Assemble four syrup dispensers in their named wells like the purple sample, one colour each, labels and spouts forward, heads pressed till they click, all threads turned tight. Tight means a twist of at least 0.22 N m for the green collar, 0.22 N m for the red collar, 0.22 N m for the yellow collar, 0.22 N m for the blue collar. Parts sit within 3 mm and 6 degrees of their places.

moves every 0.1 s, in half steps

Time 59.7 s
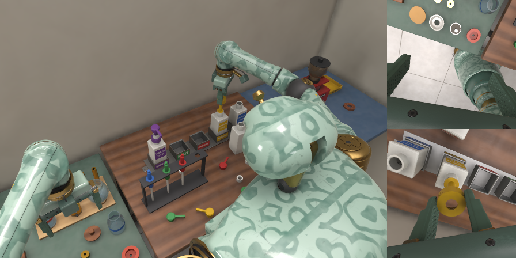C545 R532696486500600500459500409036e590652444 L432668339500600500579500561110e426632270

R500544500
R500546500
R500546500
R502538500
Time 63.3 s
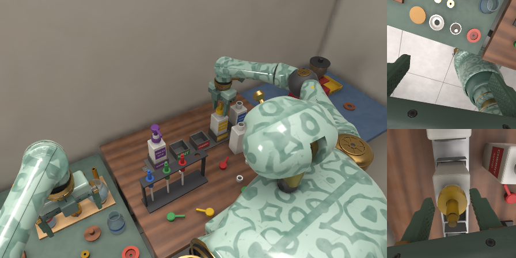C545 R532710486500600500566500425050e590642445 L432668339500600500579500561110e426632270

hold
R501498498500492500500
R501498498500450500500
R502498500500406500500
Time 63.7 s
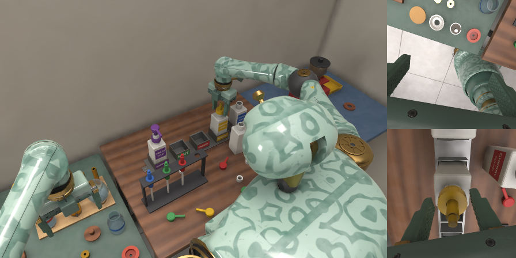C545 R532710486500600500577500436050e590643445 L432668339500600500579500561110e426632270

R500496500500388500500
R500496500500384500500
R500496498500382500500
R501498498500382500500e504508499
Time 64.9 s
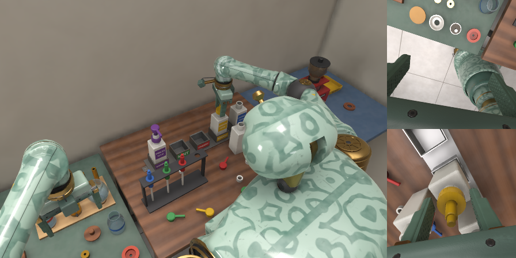C545 R532709486500600500464500593050e591652444 L432668339500600500579500561110e426632270

R500500500502384500500
R502498500502390500500
R502500500500430500500
R500500500
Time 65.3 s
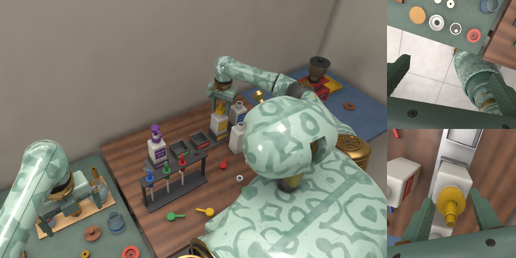C545 R532709486500600500411500545050e591654444 L432668339500600500579500561110e426632270

hold
hold
R500498500500500500481
hold
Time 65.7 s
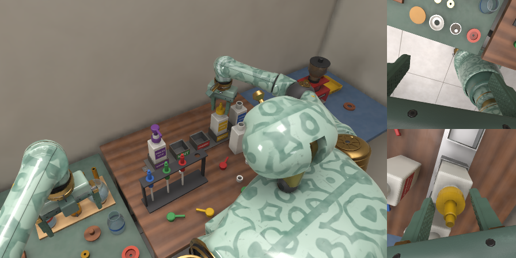C545 R532709486500600500410500544045e591654444 L432668339500600500579500561110e426632270

hold
hold
R500498498500508502500
R500498498500546500493
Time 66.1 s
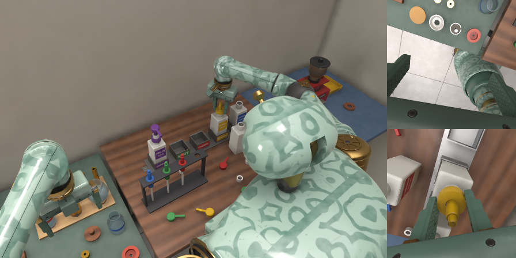C545 R532709486500600500411500546036e591654444 L432668339500600500579500561110e426632270

R500498500500586500504
R500500500500604500500
R500500498500606502500
R500500498500606502500
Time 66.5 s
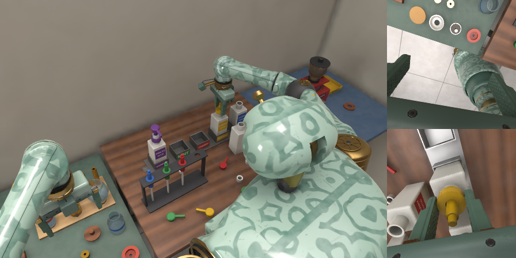C545 R532709486501600500463500593036e591652444 L432668339500600500579500561110e426632270

R500500500498608500500
R500500500498608500500e499482502
R500500498500608500500
R501500498498606500500
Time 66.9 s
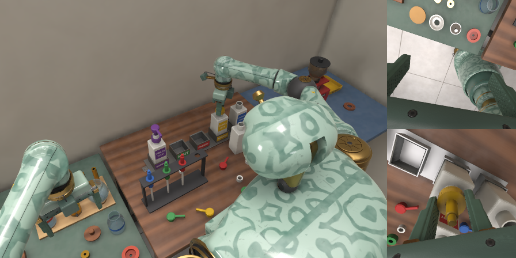C545 R532709486501600501542499591036e591649445 L432668339500600500579500561110e426632270

R501500498499606502500
R500500498499608502500
R497500497498608500500
R498500499498608500500
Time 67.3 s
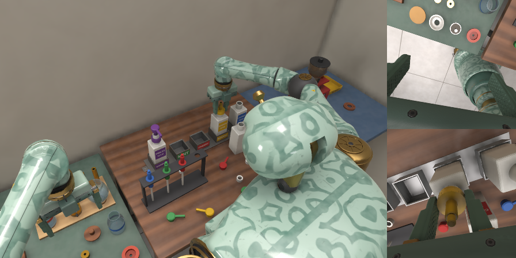C545 R532710486501600501594499533036e591646445 L432668339500600500579500561110e426632270

R500500498499608502500
R500500498499608504500e502482501
R498500499499606502500
R498500499499608502500
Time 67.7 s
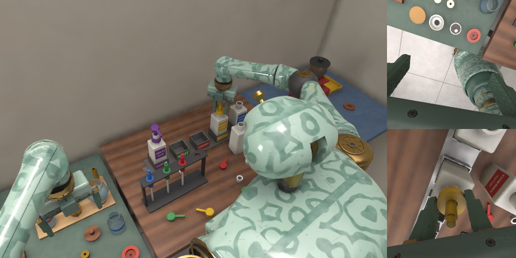C545 R532710486501600500589499454036e590643445 L432668339500600500579500561110e426632270

R498500499500600502500
R500500500500562502500
hold
R500500500500504500500
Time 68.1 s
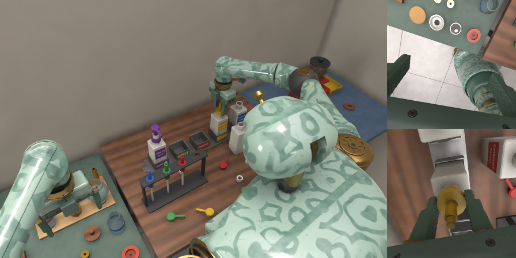C545 R532710486500600500558500418036e590641445 L432668339500600500579500561110e426632270

hold
hold
R500500500500498500514
hold
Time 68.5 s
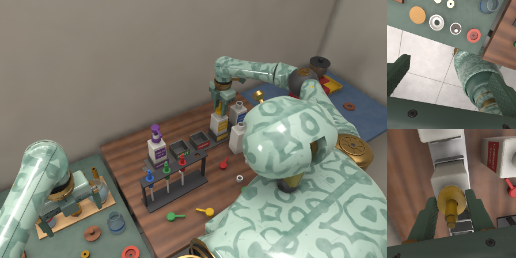C545 R532710486500600500558499418050e590642445 L432668339500600500579500561110e426632270

hold
hold
R502498500500492502500
R502498500500452502500
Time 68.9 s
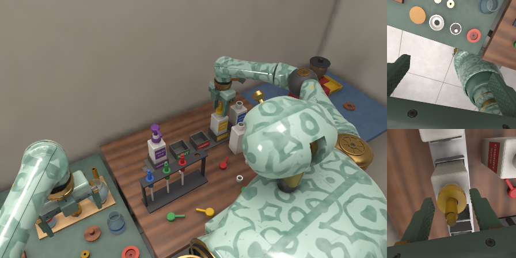C545 R532710486500600500560500420050e590642445 L432668339500600500579500561110e426632270

R500500500500408500500
R500500500502386500500
R500498498502384500500
R501498498500384500500e502510500
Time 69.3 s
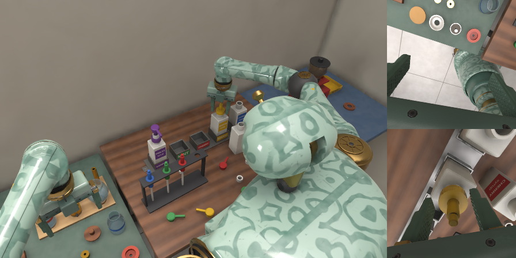C545 R532710486500600500599500484050e591645445 L432668339500600500579500561110e426632270

R502500500500384500500
R500500502500382500500
R500498500500382500500
R501498498500382500500
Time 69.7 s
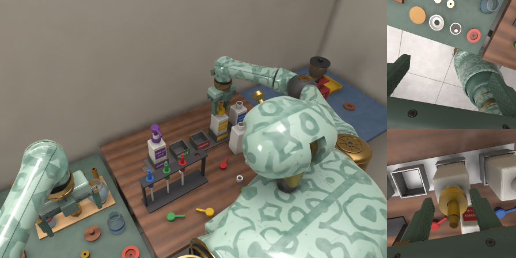C545 R532710486500600500575500566050e591648445 L432668339500600500579500561110e426632270

R502498500502382501500
R500500500502384501500e502508500
R500500500500384500500
R500498500500384500500
